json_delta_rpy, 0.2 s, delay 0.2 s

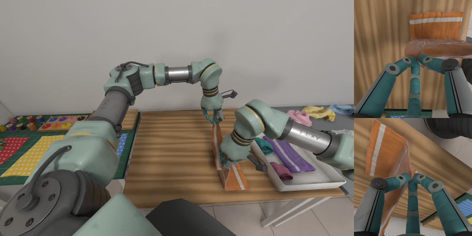R 431 79 989, 3 9 -100, -65 76 5, 1, tips 0 -15 147, 7 2 149, -4 2 149. L 580 205 1039, 20 -18 -96, -37 -92 10, 4, tips 0 19 147, 3 2 147, -7 2 149. Base. Head 37 39. Camera 95 54 1440, 61 47 -63, 61 -80 0

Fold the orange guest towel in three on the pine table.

{"right": {"position": {"x": -6.4, "y": 8.0, "z": -12.5}, "rotation": {"roll": 0.1, "pitch": 0.7, "yaw": 0.1}, "grip": 0.15}, "left": {"position": {"x": -7.7, "y": 8.7, "z": -13.0}, "rotation": {"roll": -0.3, "pitch": 0.2, "yaw": -0.9}, "grip": 0.14}}
